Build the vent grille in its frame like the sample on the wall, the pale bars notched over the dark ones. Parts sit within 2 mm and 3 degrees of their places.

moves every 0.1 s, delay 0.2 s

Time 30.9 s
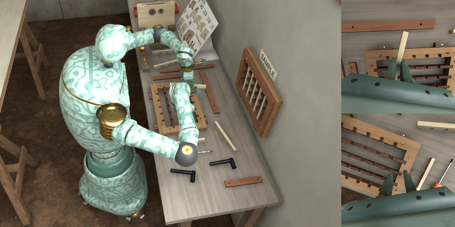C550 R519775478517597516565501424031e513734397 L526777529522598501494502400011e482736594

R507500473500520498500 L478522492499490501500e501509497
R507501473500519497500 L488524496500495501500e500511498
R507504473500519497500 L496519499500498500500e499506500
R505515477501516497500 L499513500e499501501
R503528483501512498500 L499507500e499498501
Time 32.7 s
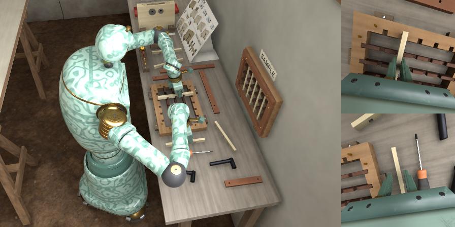C550 R525788455529596505517500401030e502741380 L512788524521598504517500401011e482738593

R500504500 L498504500
R500503500 L499505500
R500503499 L500505500
R500504499 L500504501
R500505500 L501503501
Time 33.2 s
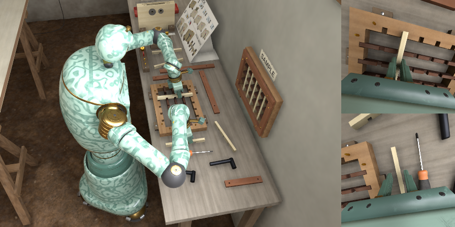C550 R525791455529596505517500401030e502742380 L511790524518598500516497401011e481740594

R500506500 L500503500
R499506500 L500503500501500499500
R499505500 L499504500501500498500
R500505500 L499504500500500498500
R500505500 L499505500
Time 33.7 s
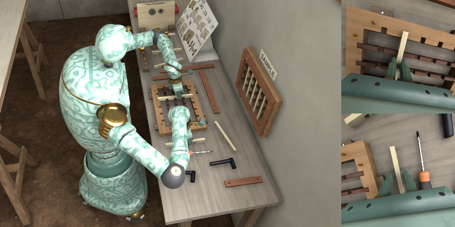C550 R525794455529596505517500401030e502744380 L511792524519598501516498401011e481741594

R499505500500500500470 L500505500500500499500
L500505500
L499505500
R500500500 L499505500
L500504500
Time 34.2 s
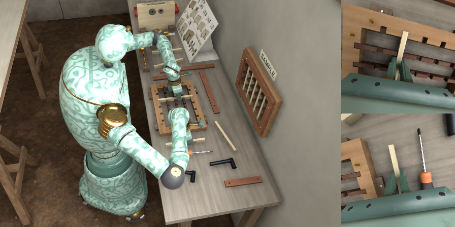C550 R525796455529596505517500401011e501745380 L511794524521598501516498401011e480743594

L500503500
hold
hold
R500486500 L500502500500500500516
R500471501 L500501500
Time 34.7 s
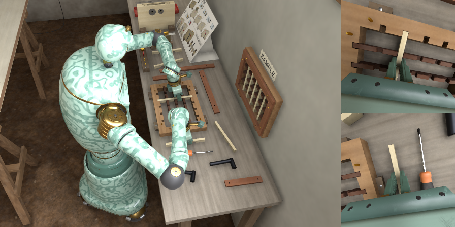C550 R525796455529596505517500401011e501745380 L511796524521598501516497401011e480744594

R500458505 L500499500
R498455513 L499495500
R495467530 L499483500
R493486546 L500471501
R492500555e529495555 L499460507
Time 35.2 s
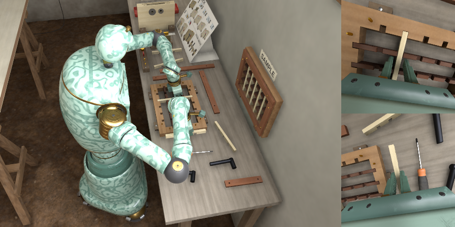C550 R525779459529595505517500401011e505737383 L511795524521598501516498401027e480743594

R491506555501499500500e523493556 L498455516
R491511548e516496548 L495467532502500499500
R493515539e510498539 L494484547503500499500
R496517524e505502524 L494496555503500499500
R497516511e501503512 L493498556503500499503
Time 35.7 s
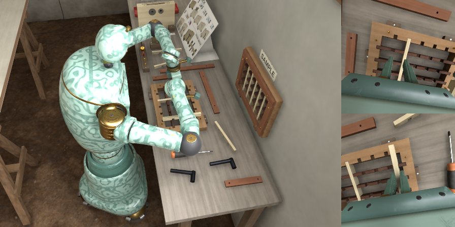C550 R520781485529596505517500401011e518734409 L510777534522597503516499401027e477732600

R498512503e500503503 L492499556503500499500
R499506500 L493499556503500499500
L492501557503500499500
R500500500 L493500556503500498500
L493499556503499498500
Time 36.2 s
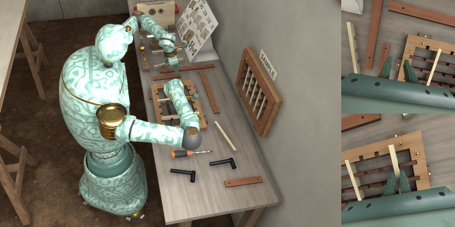C550 R520787490530595505517500402011e519734416 L507776563524597507516503401030e454730618

L492499556503499499500
L492499557504500499500
L493499557504500498500
L493499557503500498500
L493500556503500498503
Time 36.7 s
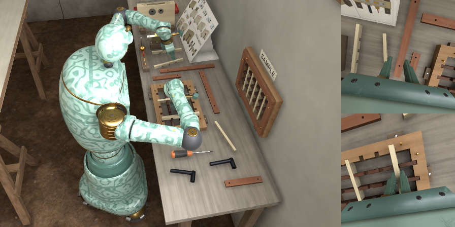C550 R520787490529595505517500402011e519735416 L504776590526596512516508402030e429728625

L493500556503500499500
L493503555503500499500
L493512546503500499500
L495521535503500499500
L497522519
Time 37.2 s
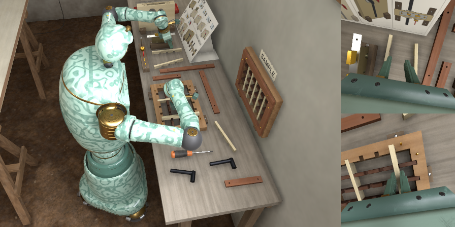C550 R520787490529595505517500402011e519735416 L501778622529594516516512402033e413727625

L499518507
L500511501
L500506499
hold
hold
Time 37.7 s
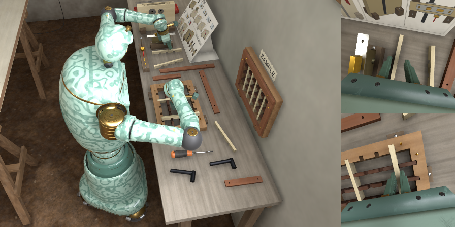C550 R520787490529595505517500402011e519735416 L500787630530594518516514402033e411728625

hold
R499500500499500501500 L500501501
R499502500497500502500 L500503502
R499503500496500502500 L500504502
R499504500 L500504502
R500505500 L500504502
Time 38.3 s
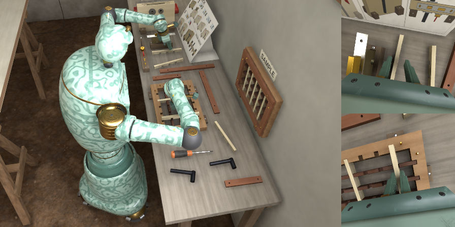C550 R520787490528596504517499402011e519734417 L500788630530594518516514402033e411728625

L500504502
R501502500 L500505502
R500503500501500499500 L500505501
R499504500 L500505501
R499504499500500498500 L500505500
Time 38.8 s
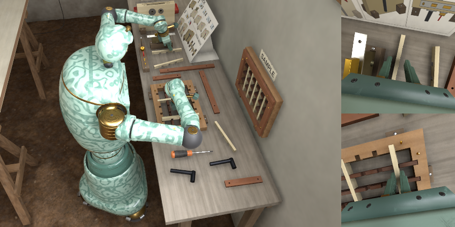C550 R520789490527596502517497402011e519735418 L500790631530594518516514402033e411728625

R499504500e501497501 L500505500
R499504500e501495501 L500505500
R500505500e501496500 L500505500
R500505500 L500505500
R499505500 L499505500
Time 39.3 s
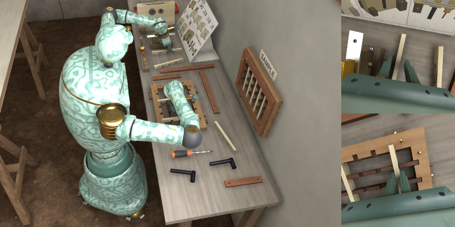C550 R520792490530596502517497402011e519735418 L500793631530594518516514402033e412729625

R499505500 L499505500
R499504500 L499505500
R499504500 L500506500
L500505500
L500503500
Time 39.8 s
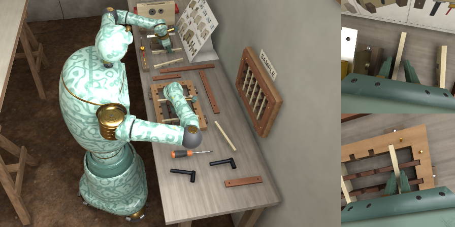C550 R520794490530595502517497402011e519735419 L500796631530594518516514402033e412729625

hold
hold
L500499500500500500467
hold
L500500500
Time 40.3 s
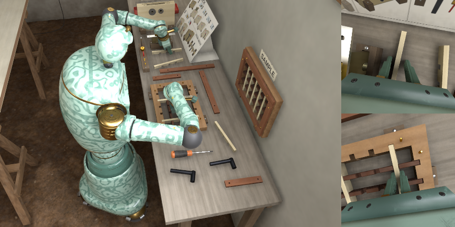C550 R520794490530595502517497402011e519735419 L500798631530594518516514402033e413730625

hold
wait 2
R499503500500500501516 L500486500
R499502500 L500471499
R500499500500500500500 L501459492500500499500
R499495499 L502457481
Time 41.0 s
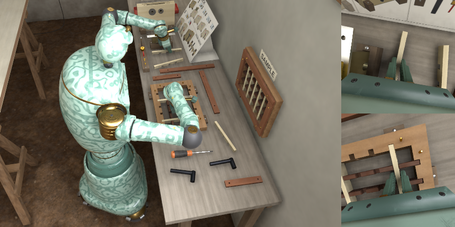C550 R520794490530595502517497402028e519736418 L500796631530594518516514402011e412729625

R500483499 L504469465499500500500
R502470499 L506486452498500500500
R506460497500503500500 L507497444498500500500
R510458494500507501500 L506500444498500500500e523502502
R517471489500513501500 L506501444498500500500e528501500
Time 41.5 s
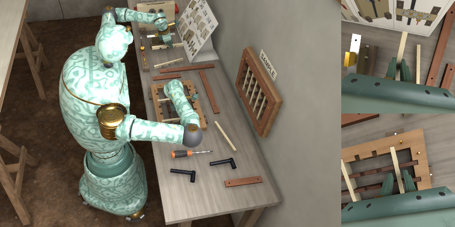C550 R520788490530595502517497402027e520731418 L502780618531594517517513402011e413728625

R523489485500517502500 L507500443498500500500e533502499
R526500483500520502500 L507501443497500500500e538503496
R527503483500520501500 L507501444
R526502483499520501500 L506501444498500500500
R525503483499520500500 L506501444498500500500
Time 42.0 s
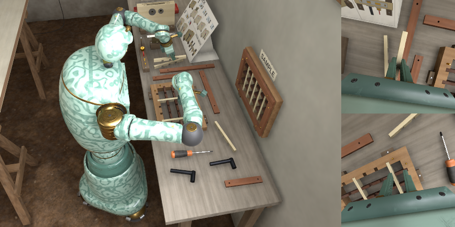C550 R529776484527596496493498400027e519725414 L505780589531594514517509402011e429729625

R526503483499520500500 L507500444497501499500
R526502483499519499500 L506500444
R525502484499519499500 L506500444498500500500
R525502483499520499500 L506500443498500500500
R525502483499520498500 L506500444498500500500
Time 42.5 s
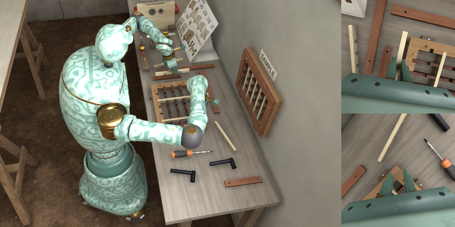C550 R543777475523596486458497409027e518725411 L508780559532594511517506402011e455732617

R526502484498519498503 L506501443498500499500e545499460
R526502484498519498500 L506501443497500499500e541493457
R526502483498519497500 L506501444e536493456
R525502483498519496500e501496506 L505505451498501500500e528494460
R524503484498519496500e502496509 L504510460498501500500e520497466
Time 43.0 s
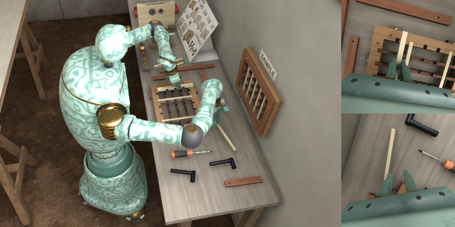C550 R555778468518596478431496427030e519726413 L511781533532594509517503402011e480731597

R523509486498518496500 L502514475e512500479
R520515487498515497500 L501515489e505501491
R512519492498509498500 L500511497e501501498
R505517497 L500506500
R500512499500501499500e500502501
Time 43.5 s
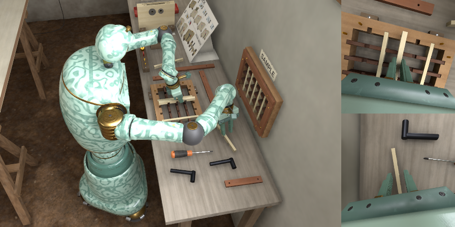C550 R569783459514594468410499457030e519727417 L513786512532595506516501401011e490730582

R499507500e500498500
hold
hold
hold
R499501500 L499500501499500500500
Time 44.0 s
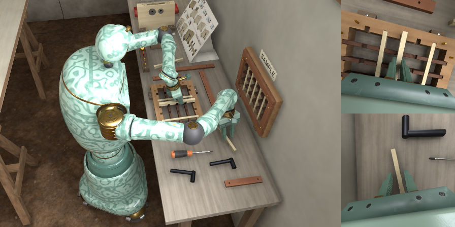C550 R571788458514593467408500460030e520729418 L513788512532595506516500401011e490730582

R500503500 L498502501499500501500
R500504501 L498503501499500502500
R500504501 L499504500
R499504500 L500505500
R499504500 L500504500
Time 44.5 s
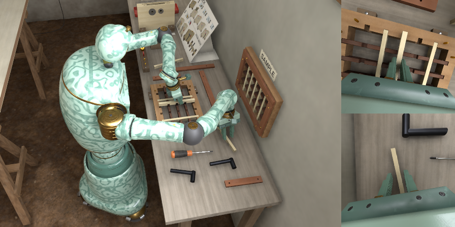C550 R571790458514593467408500460030e520729419 L513789512530595504517499401011e489731583

R500504500 L500502500
R500505500 L500502500
R499506500 L500504500500500499500
R499506500 L499505500
R500505500 L499506501500499499500
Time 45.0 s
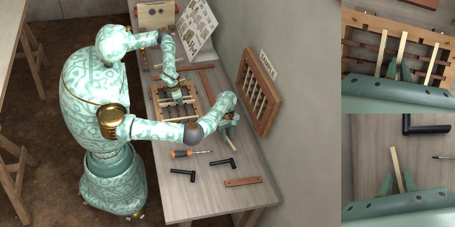C550 R571792458514593467408500460030e520731419 L513791512531595504516499401011e489733583

R500505500 L499505501
R499505500500500500470 L499505501e501497498
L500505501
R500501500 L500505501
L499505501
